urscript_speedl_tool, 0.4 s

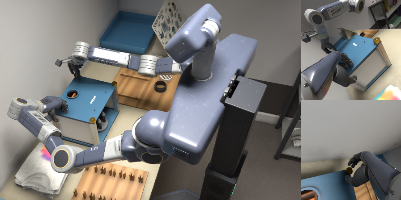R -367 1041 1184, 1 100 1, -53 0 84, 33, tips 15 23 124, 24 70 125, 6 71 125, -10 40 66, -21 40 59. L -392 1049 921, 11 97 19, -53 22 -82, 34, tips 15 -22 124, 21 -71 125, 4 -72 126, -12 -72 121, -27 -73 109. Base. Camera 2055, 0 72 69, 100 0 0

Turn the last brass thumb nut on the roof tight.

speedl(in_tool([-0.001, 0.000, -0.001, 0.00, 0.01, -0.48]), a=5) # right
rq_move(167) # right
set_thumb([0.000, 0.000, 0.000]) # right
set_index([0.000, 0.000, 0.000]) # right
set_middle([0.000, 0.000, 0.000]) # right
set_ring([0.000, 0.000, 0.000]) # right
set_little([0.000, 0.000, 0.000]) # right
speedl(in_tool([0.000, -0.001, 0.000, 0.00, 0.00, 0.00]), a=5) # left
rq_move(164) # left
set_thumb([0.000, 0.000, 0.000]) # left
set_index([-0.001, -0.002, 0.000]) # left
set_middle([-0.003, 0.000, -0.002]) # left
set_ring([0.000, 0.000, 0.000]) # left
set_little([0.000, 0.000, 0.000]) # left
set_base([0.000, 0.000, 0.000])
